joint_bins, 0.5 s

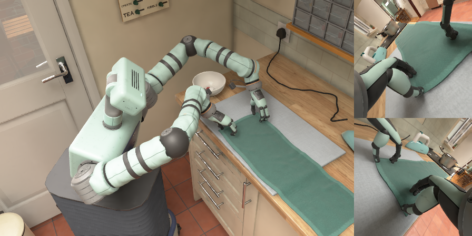R joints 136 12 -87 84 -137 104 -85, 489 189 27, 13 21 -97, 94 -34 5, 36, tips 13 15 104, 18 63 105, 4 64 105. L joints 120 88 -99 95 139 -58 -7, 598 289 26, 0 -2 -100, -70 71 -1, 36, tips 12 -15 104, 18 -63 105, 3 -63 105. Torso joints 117. Camera 639 -730 960, -27 69 -68, 96 27 -10

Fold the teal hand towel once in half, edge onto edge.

127 128 128 126 128 127 127 74 128 134 128 128 122 128 128 123 128 127 126 128 126 128 128 128 78 128 124 128 128 134 128 128 133 128 128
